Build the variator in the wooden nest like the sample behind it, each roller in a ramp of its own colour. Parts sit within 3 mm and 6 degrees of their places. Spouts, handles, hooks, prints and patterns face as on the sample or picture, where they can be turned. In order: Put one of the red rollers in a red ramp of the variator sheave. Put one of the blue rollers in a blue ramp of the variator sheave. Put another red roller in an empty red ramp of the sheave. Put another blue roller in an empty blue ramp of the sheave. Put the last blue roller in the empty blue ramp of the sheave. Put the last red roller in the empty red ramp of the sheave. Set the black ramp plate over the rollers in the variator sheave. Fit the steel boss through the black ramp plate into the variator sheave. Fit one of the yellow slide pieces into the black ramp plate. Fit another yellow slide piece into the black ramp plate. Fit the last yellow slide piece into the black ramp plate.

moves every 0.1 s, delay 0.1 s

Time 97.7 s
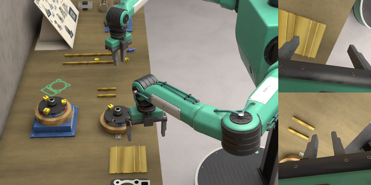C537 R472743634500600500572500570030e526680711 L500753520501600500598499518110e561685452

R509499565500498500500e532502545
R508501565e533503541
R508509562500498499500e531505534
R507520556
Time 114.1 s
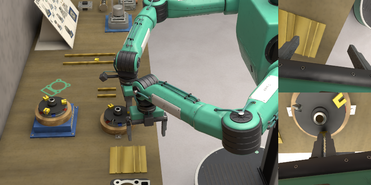C537 R482754562499600501482499598006e511690650 L500753520501600500598499518110e561684452

R501517500
R501520501
R501522501
R500500500500500499500
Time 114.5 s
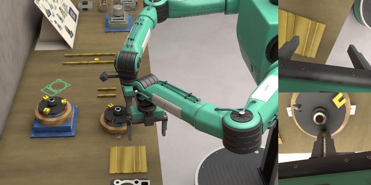C537 R483754562498600501482499598006e511691650 L500753521501600500598499518110e560684452

hold
hold
hold
hold
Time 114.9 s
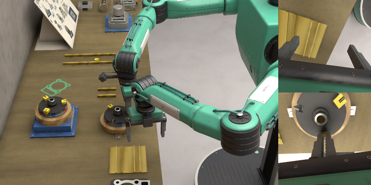C537 R482753562499600501482499598005e511690650 L499753520501600500598499518110e561684452

hold
hold
R502503501
R502506501499499499500
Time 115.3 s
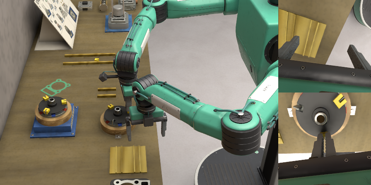C537 R482754562499600501482499598005e511690650 L500753520501600500598499518110e561684452

R502508501
R502511501500500499500
R502514501
R502517501
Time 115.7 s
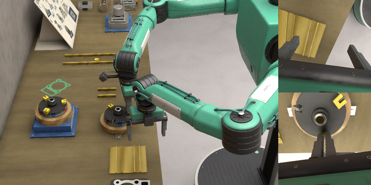C537 R482754562499600501482499598006e511691650 L500753520501600500598499518110e561684452

R502519501
R502521500
R502522500
R502523501
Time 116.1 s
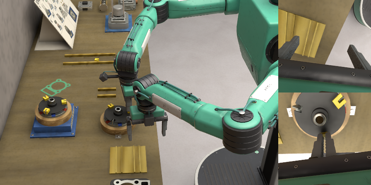C537 R482754562498600501482499598006e511691650 L500753521501600500598499518110e560684452

hold
hold
hold
hold
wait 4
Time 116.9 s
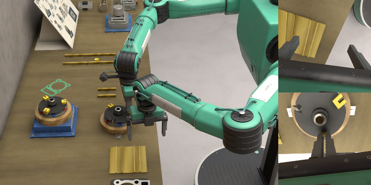C537 R482754562498600501482499598006e511691650 L500753520501600500598499518110e560684452

R502522500
hold
hold
R502523501
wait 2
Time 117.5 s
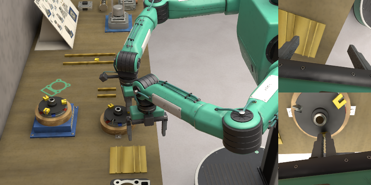C537 R482754562498600501482498598006e511691650 L500753520501600500598499518110e560684452

R501503500
R502505501498500496500
R502499501498500497500
R503493501
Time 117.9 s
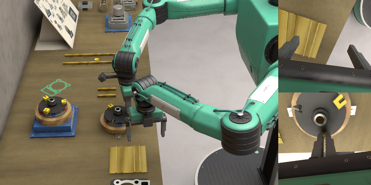C537 R482753562502600500482500598005e511692650 L499753520501600500598499518110e561684452

R502492500
hold
hold
hold
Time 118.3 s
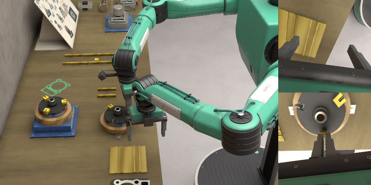C537 R482752562502600500482500598005e511691651 L500753520501600500598499518110e561683452

R498496501500500500538
R493493500
R482495497 L501500501
R473500495
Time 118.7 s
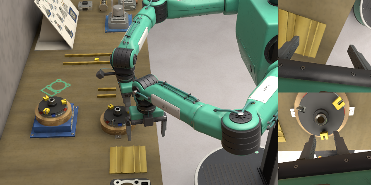C537 R478750561502600500482500598043e511690648 L500753520501600500598499518110e561683452

R478509496
R489516499
R497516501e502506496
R500510501
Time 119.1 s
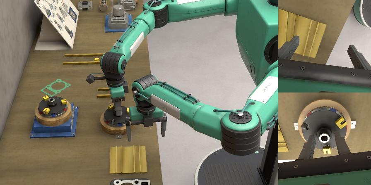C537 R472755560502600500482500598043e512693644 L499753520501600500598499518110e561683452

R501504501
hold
hold
R501500501500500501496
hold
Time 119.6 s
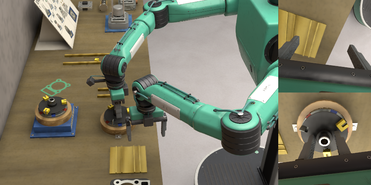C537 R472757560502600500482500598043e512693644 L500753520501600500598499518110e561683452

R501499501
hold
R500499501499500500492
hold
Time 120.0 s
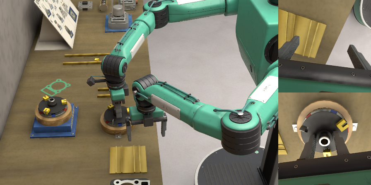C537 R472757560501600500481500598035e512693644 L500753520501600500598499518110e561683452

R501499501
hold
R501499501500500500495
hold
R501498501
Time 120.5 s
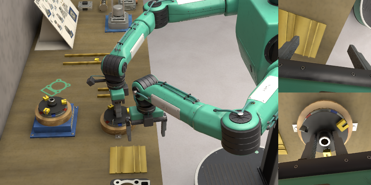C537 R472757560501600500482500598035e512693644 L500753520501600500598499518110e561683452

R501498501500499500500
R501498501500498500500
R501498501500498500500
hold
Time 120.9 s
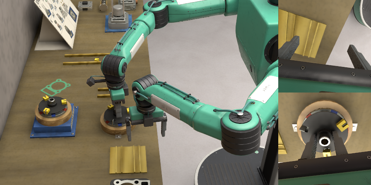C537 R472757560501600500479500598035e512693644 L500753520501600500598499518110e561683452

hold
hold
R502498502499500501500
hold
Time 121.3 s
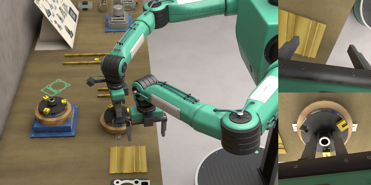C537 R472757560501600500479500598035e512693644 L500753520501600500598499518110e561683452

R501499501500500500510
R501499501500500500508
hold
R501499501
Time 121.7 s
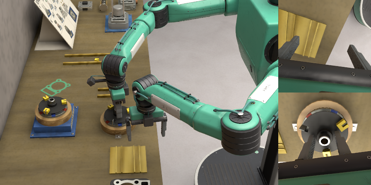C537 R472756560501600500479501598043e512693645 L500753520501600500598499518110e561683452

hold
hold
R502499501
R506499502
R512498504
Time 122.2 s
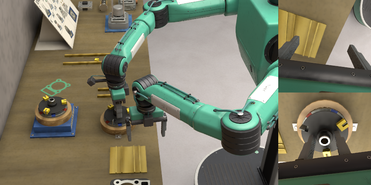C537 R473756560501600500479500598043e512693645 L500753520501600500598499518110e561683452

R519497505500501500500
R524496506500502500488
R521497505
R516497504
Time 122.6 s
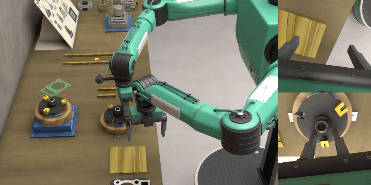C537 R481756562500600500481500598031e511693650 L500753520501600500598499518110e561683452

hold
R503499501
hold
R502499501500500500490
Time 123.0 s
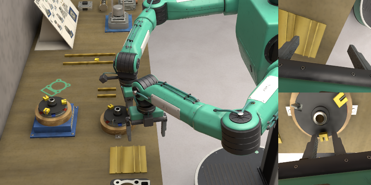C537 R483755562501600500481500598031e511693651 L500753520501600500598499518110e561683452

hold
hold
hold
R500499501500500500490
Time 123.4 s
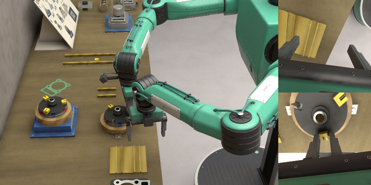C537 R483755562501600500481500598021e511693651 L500753520501600500598499518110e561683452

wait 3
R501499501500500500494
hold
hold
R502499501
R503499501
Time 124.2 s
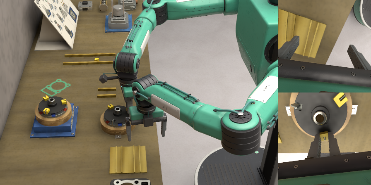C537 R483755562501600500481500598017e511693651 L500753520501600500598499518110e561683452

R503501501
R502503501
R502505501
R502506501
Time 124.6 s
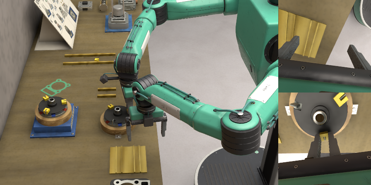C537 R483756562500600500481500598017e511694651 L500753520501600500598499518110e561683452

R502506501
R502508501e500502496
R502510501
R502512501
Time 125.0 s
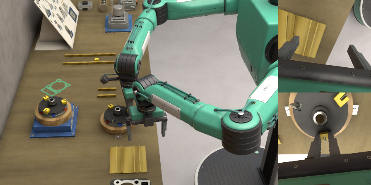C537 R483757562500600500481500598017e511693651 L500753520501600500598499518110e561684452

R501499501500500500500
R501499501500500499500 L500500501
hold
hold
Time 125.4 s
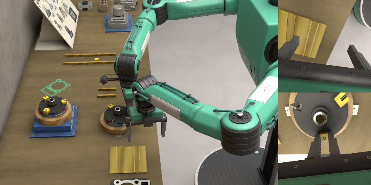C537 R483757562500600500481500598017e511693651 L499753520501600500598499518110e561684452

hold
hold
R502498502
R502497502
R502497501
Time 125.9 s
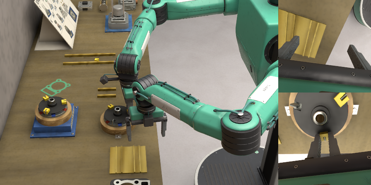C537 R483757562500600500481500598017e511693651 L500753520501600500598499518110e561684452

R502497501500500499510
R502497501500500499506
R502498501500500500500
hold
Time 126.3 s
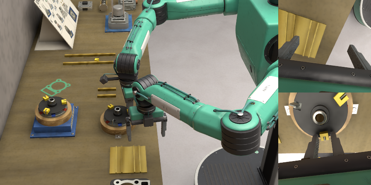C537 R483756562501600500481500598023e511693651 L500753520501600500598499518110e561684452

hold
hold
R501497501
R501491501
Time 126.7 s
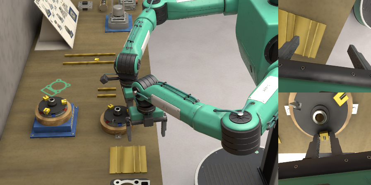C537 R483756562501600500481500598023e511693651 L500753520501600500598499518110e561684452

R500484502
R498475509
R494469520500501500500
R487475537500504500500e499487530
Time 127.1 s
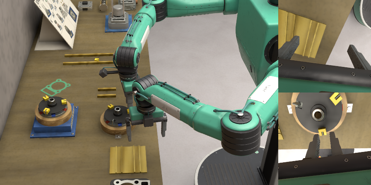C537 R482746566501600500482500598023e511688655 L500753520501600500598499518110e561684452

R481486552500505500507e501490543
R478495560500505500500
R477498562500506500500
R477498562500506500500
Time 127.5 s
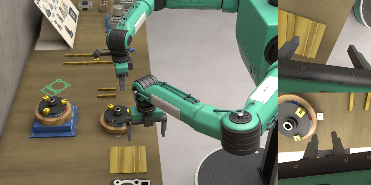C537 R473743590500600500490500599030e512686675 L500753521501600500598499518110e561684452

R478500562500506500500e509499541
R478500562500506500500
R477500562501505500500
R477500561501505500500
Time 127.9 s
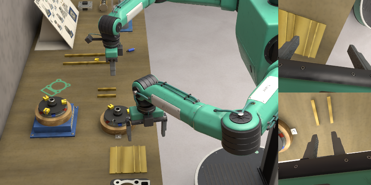C537 R463743617501600500498500600030e517686693 L500753520501600500598499518110e561684452

R477500560500506500500e511499527
R478500561500506500500e512498526
R477499562500506500500e511500522
R477500561500506500500e511501519
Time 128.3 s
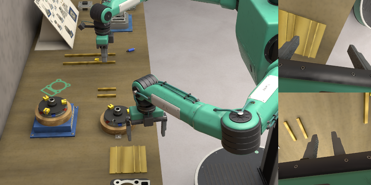C537 R453743643501600500507500600030e523685705 L500753521501600500598499518110e561684452

R477501560501506501500
R479510557501505501500
R482520551500504500500
R486532538500504500500
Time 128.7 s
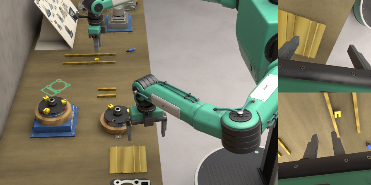C537 R443748668501600499515500599030e526688711 L500753521501600500598499518110e561683452

R493540522
R497533509501501501500e497513494
R500521502
R501508499
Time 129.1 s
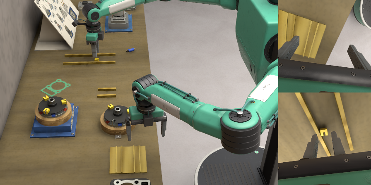C537 R441762674501600500517500599030e526693710 L500753521501600500598499518110e561684452

hold
R501499500
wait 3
R501498499
R502498498
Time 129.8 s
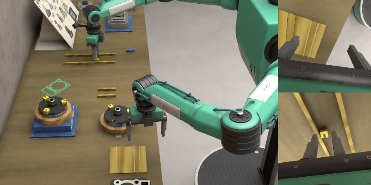C537 R441763674501600500517500599030e526694710 L500753521501600500598499518110e561683452

hold
R501499500
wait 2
R501500500500500500497
R502503500
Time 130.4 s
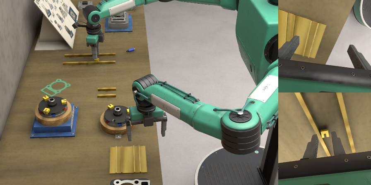C537 R441763674501600500517500599030e526694710 L500753521501600500598499518110e561683452

R502504500
R502505500
R501504500
R501505500
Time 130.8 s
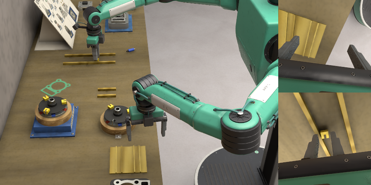C537 R442765674501600500517500599027e526695710 L500753521501600500598499518110e561683452

R501505500
R501504500
R501503500
hold
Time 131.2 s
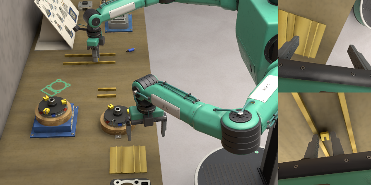C537 R441767674501600500517500599027e526696710 L500753521501600500598499518110e561683452

R501499500
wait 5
R502499501500500500496
R502499501500499500485
R502499501
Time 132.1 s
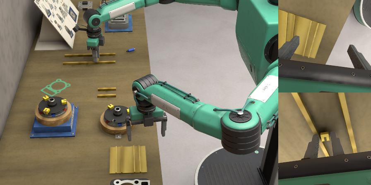C537 R442767674501600500517500599017e526696710 L500753521501600500598499518110e561683452

hold
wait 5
R501498500
R501497501
R502494502
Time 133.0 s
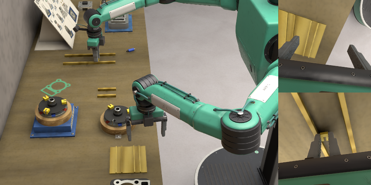C537 R442767674501600500516500599017e527696710 L500753521501600500598499518110e561683452

R502489502
R501482500
R501468497500501500500
R502455492500503500500
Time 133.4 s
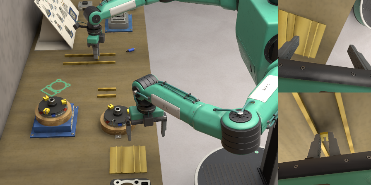C537 R442761674501600500516500599017e527693712 L500753521501600500598499518110e561683452

R505450482500508500500e496479496
R508453470500512500500e493480491
R511468455500518500500
R513485444500522500500
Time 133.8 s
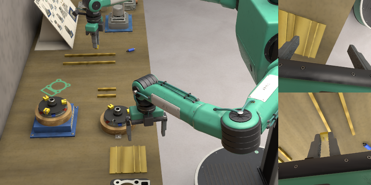C537 R444741665500600500530500595017e525685709 L500753521501600500598499518110e561683452

R514495439500524499500e485497473
R515498437500525499500
R515498437500526500500
R515498438500526500500
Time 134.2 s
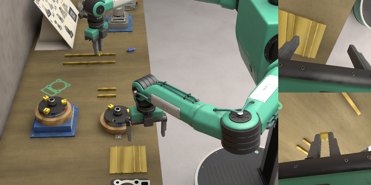C537 R449739638501600501562499578017e519684698 L500753521501600500598499518110e561683452

R515499438500525500500e486499462
R515500438500526500500
R514499438500526500500
R515499437500526500500
